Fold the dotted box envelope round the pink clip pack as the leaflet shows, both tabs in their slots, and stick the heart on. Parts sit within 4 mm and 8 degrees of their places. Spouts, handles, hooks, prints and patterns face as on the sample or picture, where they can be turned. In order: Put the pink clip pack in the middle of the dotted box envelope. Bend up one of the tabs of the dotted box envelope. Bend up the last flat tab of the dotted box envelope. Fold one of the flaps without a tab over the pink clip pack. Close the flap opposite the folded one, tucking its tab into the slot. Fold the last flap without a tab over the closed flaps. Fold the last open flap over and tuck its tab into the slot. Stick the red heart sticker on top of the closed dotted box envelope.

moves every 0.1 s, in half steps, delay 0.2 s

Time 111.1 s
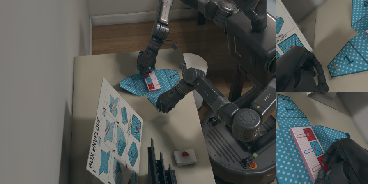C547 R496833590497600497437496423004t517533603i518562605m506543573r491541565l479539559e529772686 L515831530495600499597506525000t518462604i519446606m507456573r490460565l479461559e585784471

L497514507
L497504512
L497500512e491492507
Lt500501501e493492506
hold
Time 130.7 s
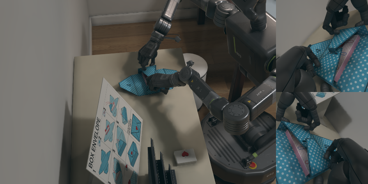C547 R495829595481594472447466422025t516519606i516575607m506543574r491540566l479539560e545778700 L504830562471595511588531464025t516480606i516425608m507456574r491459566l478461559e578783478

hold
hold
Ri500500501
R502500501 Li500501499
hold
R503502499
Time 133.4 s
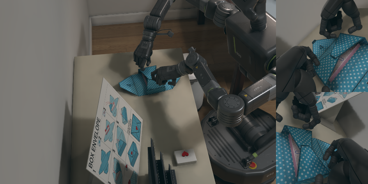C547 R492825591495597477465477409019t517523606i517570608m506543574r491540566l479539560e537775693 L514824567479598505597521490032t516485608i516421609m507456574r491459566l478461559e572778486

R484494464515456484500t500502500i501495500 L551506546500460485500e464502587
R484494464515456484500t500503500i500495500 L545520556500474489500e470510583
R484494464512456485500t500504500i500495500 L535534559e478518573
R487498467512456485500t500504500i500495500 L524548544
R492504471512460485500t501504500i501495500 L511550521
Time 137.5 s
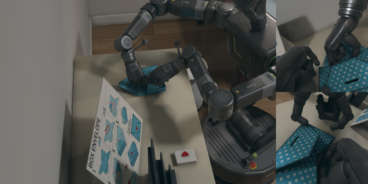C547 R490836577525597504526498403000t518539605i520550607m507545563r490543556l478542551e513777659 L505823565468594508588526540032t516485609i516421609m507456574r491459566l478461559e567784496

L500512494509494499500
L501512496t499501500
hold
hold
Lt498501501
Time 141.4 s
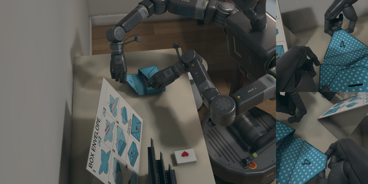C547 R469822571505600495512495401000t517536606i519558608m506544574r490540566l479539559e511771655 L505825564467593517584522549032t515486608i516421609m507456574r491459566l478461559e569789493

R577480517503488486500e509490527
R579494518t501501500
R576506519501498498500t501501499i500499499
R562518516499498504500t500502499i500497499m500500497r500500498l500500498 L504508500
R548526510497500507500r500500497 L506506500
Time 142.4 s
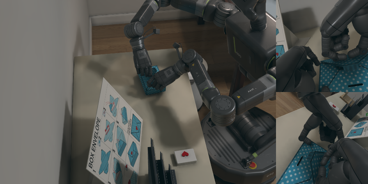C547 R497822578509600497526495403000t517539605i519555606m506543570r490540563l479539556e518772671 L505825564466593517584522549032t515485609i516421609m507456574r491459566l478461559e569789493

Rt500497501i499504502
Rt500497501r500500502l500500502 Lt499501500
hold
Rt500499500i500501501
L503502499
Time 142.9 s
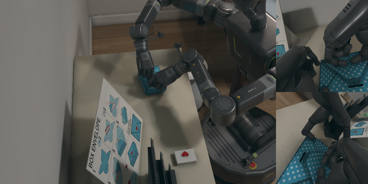C547 R497825578501600495525495403000t517536606i518558608m506543574r490540565l479539559e519773673 L506825564466593517584522549033t515486609i516421609m507456574r491459566l478461559e569789493

Rt500501500 L501502498t499500500
L498502499
R503496499
hold
Ri499500500 L504502500
Ri500499500
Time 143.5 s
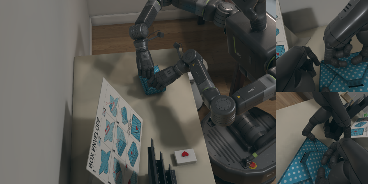C547 R497825578501600495525495403000t517536607i518559608m506543574r490540566l478539560e519773673 L505825564466593516584522549033t515486608i516421609m507456574r491459566l478461559e569789493

Ri500499500 Lt500499500
hold
R502500501
R502502501
R502504501i500499500e499496497 Lt499500501
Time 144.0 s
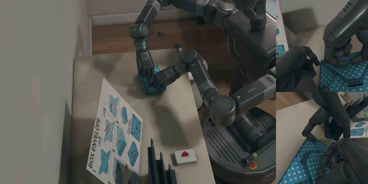C547 R497825578501600495525495403000t518536607i518558608m506543574r490540566l478539560e519773673 L506825564466593516584522549032t515485608i516421609m507456574r491459566l478461559e569789493

R503504499 Lt499501501
R501502498
Ri500499500 L500502500
L498502499
L496502499
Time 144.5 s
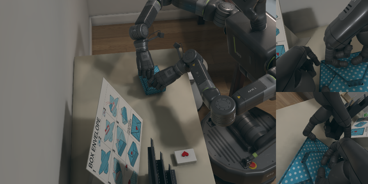C547 R497826578501600495525495403000t518537606i518558608m506543574r490540566l478539560e519772673 L506825564466593516584522549032t516485608i516421609m507456574r491459566l478461559e569789493

hold
R504502500 L498502499
R504504500t500499500
R502506501
R502506501
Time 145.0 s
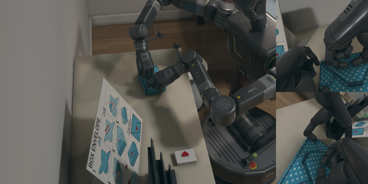C547 R497826578501600495525495403000t518537606i518557608m506543574r490540566l478539560e519772673 L505825564466593517584522549032t515486608i516421609m507456574r491459566l478461559e569789493

R502506501
hold
Ri499500501
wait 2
R502502501t500499501i499501501 L504502500
R502500501
R502496501
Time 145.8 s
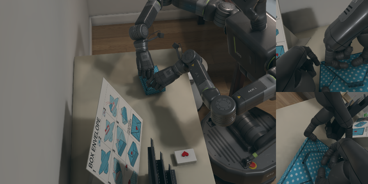C547 R497826578501600495525494403000t518536606i518557607m506543574r490540566l478539560e519772673 L504825564466593517584522549032t515486608i516421609m507456574r491459566l478461559e569789493

R504494501 L504502501
Rt500499501 L508502501t500500501
R503496499t500501500 L512502503
Rt500501500
Lt499501500
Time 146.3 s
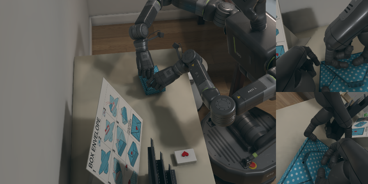C547 R497825578501600495525495403000t517536607i518558608m506543574r490540566l478539560e520772673 L505825564466593517584522549032t516485608i516421609m507456574r491459566l478461559e569789493

L504502501
R503498499 Lt499502500
Ri500499500
hold
hold
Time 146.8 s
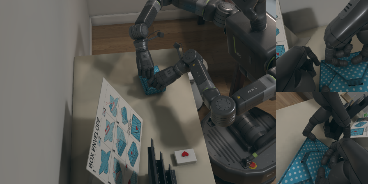C547 R497825578501600495525495403000t518536607i518558608m506543574r490540566l478539560e520772673 L506825564466593516584522549031t516485608i516421609m507456574r491459566l478461559e569789493

Lt499502501
hold
R503500499
R503502499
R503504499
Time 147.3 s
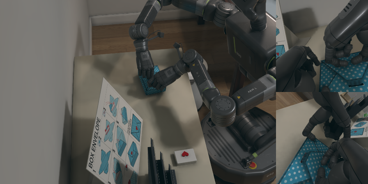C547 R497825578501600495525495403000t518537607i518558608m506543574r490540566l478539560e519772673 L506825564466593516584522549032t516486608i516421609m507456574r491459566l478461559e569789493

hold
hold
hold
hold
L500502500
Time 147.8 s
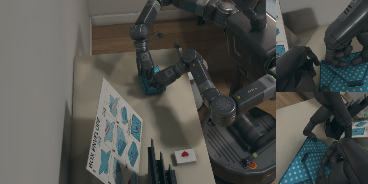C547 R497826578501600495525495403000t518537607i518557608m506543574r490540566l478539560e519772673 L506825564466593517584522549032t516486608i516421609m507456574r491459566l478461559e569789493

L498502499e497494501
R502500501i500500499 L498502499
Rt500499499 Lt499501500
R503502499
R501502498
R503502499t500499501i500500501 Lt499500500
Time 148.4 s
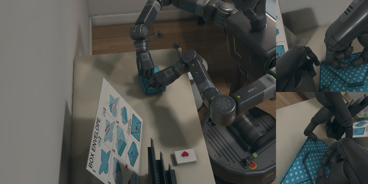C547 R497826578501600495525495403000t518537606i518558607m506543574r490540566l478539560e519772673 L505825564466593517584522549033t515486608i516421609m507456574r491459566l478461559e568788493

hold
R502500501
hold
hold
R501478503 L503474497t500499501
R503456510500502500500 L505452487
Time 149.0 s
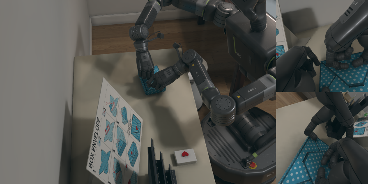C547 R497827578501600495525495403000t518536606i519557608m506543574r490540566l478539560e519773673 L505825564466593516584522549033t515486608i516421609m507456574r491459566l478461559e568789493

R506448539500520500500 L514450460499498497500
R511458571500538500500e554488575 L523472432497494492500t501497498i501503499e526478455
R509468596500552500500 L529488410495490490500t501496498i501505499e539482440
R510472605500554500500 L531494400495488490500t501496498e546486437
R511474609501556498500 L531500394495488490500t500497499i500503499e552492432
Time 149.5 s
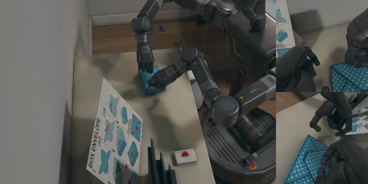C547 R498819586500600495513495401000t518536606i519558608m506543574r490540566l478539560e525771681 L507818556468594515584520550031t515485609i516421609m507456574r491459566l478461559e571785487

R510472605500554500500 L529500393495490490500i500502499e555492436
R508476594500550500500 L529500393495490490500t500495499i500505498m500500498r500500498l500500499e558492441
R507480580502542501500 L531498394494488487500t500501500i500501500m499500500r500501500l501500500e561490444
R506488545503524499500 L530498396496488488500t501497499i501503499m500500499r500500499l501500499e560490451
R502492516 L529498398495488490500t501501500i500498501m500500501r500500501l500500501e561492455
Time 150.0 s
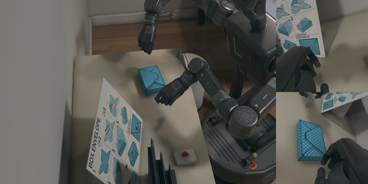C547 R499813612498600494467494406000t518536606i519558608m506543574r490540566l478539560e549776702 L514817530476597509580515557023t516480606i517427607m507456574r491459566l478461559e585782471

Rt500501500 L529500393495490490500l500500501e567492455
R501498498 L529500393495490490500e564492463
L531498394495488490500e565492465
L532498397495488490500e561492470
L530498396495490490500e559492476
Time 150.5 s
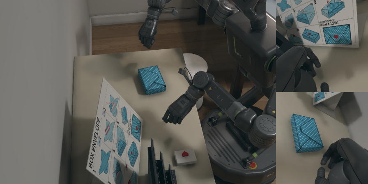C547 R500811617498600495457495410000t518536606i519558608m506543574r490540566l478539560e554778704 L521818504484599503576510564022t517479606i517427608m506456574r491460566l479461560e601780459

L530500396496490488500e556494479
L528502397495488490500e552496484
L527510410495490490500e541498488
L520522439496494494500
L510532469
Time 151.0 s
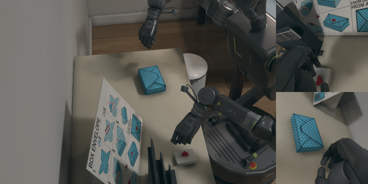C547 R500811618498600495457495410000t518537606i519558608m506543574r490540566l478539560e554778705 L529818478494600499570505571023t517479606i517427608m506456574r491459566l479461560e616778453

L504538491
L503534499
L502522501
hold
hold
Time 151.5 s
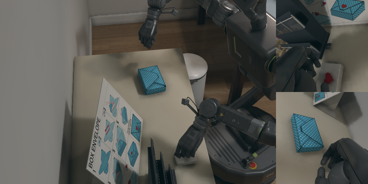C547 R500811618498600496457495410000t518537606i519558608m506543574r490540566l478539560e554778705 L531826470497600497568505573023t517479606i517427608m506456574r491459566l479461560e621781452

hold
hold
L504504501500490500500
L504510501500482500500
L504516501500486500500
L502516501500494500500
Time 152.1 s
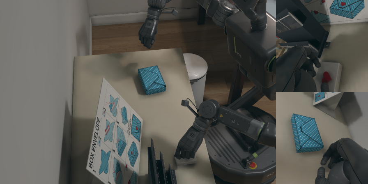C547 R500811617498600495457495410000t518537606i519558608m506543574r490540566l478539560e554778705 L531827470497600497567505574023t517479606i517427608m506456574r491459566l479461560e620782452

hold
hold
hold
Lt500495500i500505500
Lt501489500i501511500
Lt500489500i501512500
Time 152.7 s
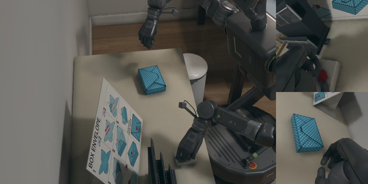C547 R500811618498600495457495410000t518537606i519558608m506543574r490540566l478539560e554778705 L532830470497600496562505578023t517479606i517427608m506456574r491459566l479461560e618783453

Lt501492500i501505500
Lt500499500
L503500499t500504499i501502498m500500499r499500499l500500499
Lt500503498i501505497m500500497r499500497l500500497
Ll501500497
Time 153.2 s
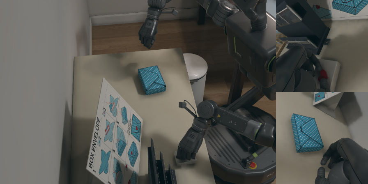C547 R500811618498600495457495410000t518537606i519558608m506543574r490540566l478539560e554778705 L532830470497600496562505578009t518470607i518436608m506456574r491459566l479461560e618783453

Lt500497499i500505499m500500497r500500497
Lm500500497r500500497l501499498
Lm500500497l500500498
Li501505498m500500497r500500497l500500498
Lt500500499i501504499m500500497r500499497l500500498
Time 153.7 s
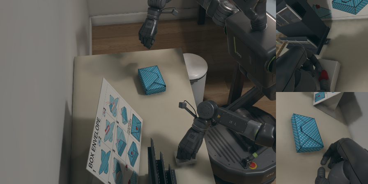C547 R500811618498600495457495410000t518537606i519558608m506543574r490540566l478539560e554778705 L532830470497600496562505578010t518472606i518438607m506456570r490460562l479460556e618783452

Lr500499498
Lr500499500
Lm500500501l500499501
hold
L502494501
L502476501
L502456501
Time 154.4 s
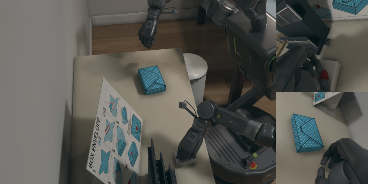C547 R500811617498600496457495410000t518537606i519558608m506543574r490540566l478539560e554778704 L532830470497600496562505578010t518473606i518439608m506456567r490459560l478459554e618783452

L503444499e496472500
L503446499
L503462499
hold
hold
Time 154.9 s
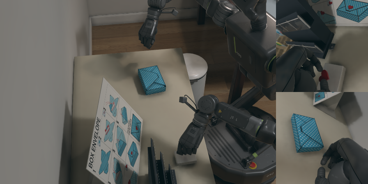C547 R500811618498600495457495410000t518537606i519558608m506543574r490540566l478539560e554778705 L532821470497600496562505578010t518473606i518439608m506456567r490459560l478459555e618779452

L501498498
hold
L496496516500506500500t499499500i500503498m500500501r500500501l501501500
L489496545500516500500
L480496578500526500500
L474498599500534500500e453498516
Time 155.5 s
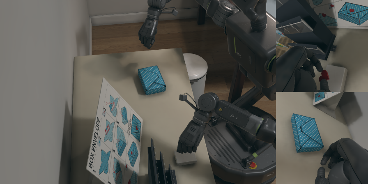C547 R500811617498600496457495410000t518537606i519558608m506543574r490540566l478539560e554778705 L531819471497600497563504578010t518473606i518439608m506456567r490459560l478459555e618778452

L469498610500540500500e447496520
L470496615500542500500e444498523
L471496613502542501500e442500527
L471496613502542501500e438500532
R503496499 L471496613500540500500e436500537
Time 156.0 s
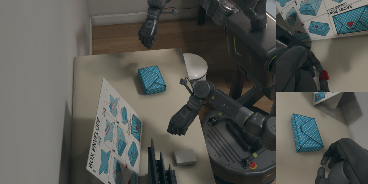C547 R500811618498600495457495410000t518537606i519558608m506543574r490540566l478539560e554778705 L524819494497600497582504557010t517473607i518439608m506456568r490459561l479460555e606778457

L471496613500540500500e437500540
L469494612502542501500e437500544
L469496610502542501500e441502546
L469496610502540501500e441502552
L471496611501540503500e441500556
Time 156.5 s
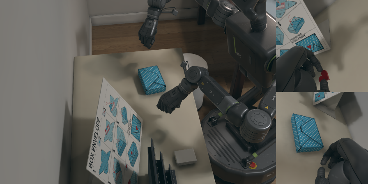C547 R500811618498600495457495410000t518537606i519558608m506543574r490540566l478539560e554778704 L516818523496600498597504524010t517473607i518439608m506456568r490459561l479460555e590778466

L471496613501540503500
L471496613502540501500
L469494610502540501500
L471494611500542500500e450500573
L473498607499540502500i501504498m500500499r500500499e455498575
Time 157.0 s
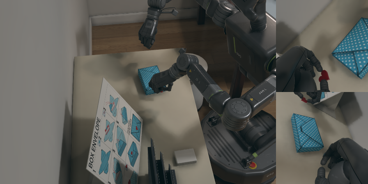C547 R500811618498600496457495410000t518537606i519558608m506543574r490540566l478539560e553778704 L508818551496600500599504489010t517473607i518439608m506456568r490459561l479460555e576778480

L473500601501538503500t499498499l500499499e461502573
L479514580502530501500i501505498m500499498r500499498
L489534543502516501500t500497498m500499498r500499498l500499498
L497538514i501505497m500500497r500499498l500499498
L502520501t500498499i501504498m500500498
